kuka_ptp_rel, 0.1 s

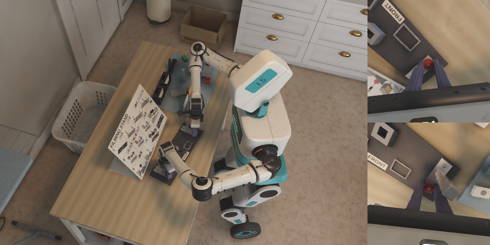R joints 93 49 -113 132 -103 73 92, 311 -180 32, -1 0 -100, -12 -99 0, 28. L joints 93 19 -111 87 -86 71 -91, 479 69 34, 0 0 -100, -37 93 0, 28. Torso joints 334. Base. Camera 507 923 1780, -7 -56 -83, -100 10 2

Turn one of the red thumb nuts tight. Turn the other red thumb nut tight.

R: PTP_REL {A1 -0.93, A2 -0.04, A3 0.71, A4 -0.02, A5 -0.58, A6 0.61, A7 12.05}
R: GRIP(0.4)
L: PTP_REL {A1 -0.37, A2 0.05, A3 0.28, A4 -0.03, A5 -0.41, A6 0.13, A7 -11.71}
L: GRIP(0.5)
SET_torso({t1 1.3})
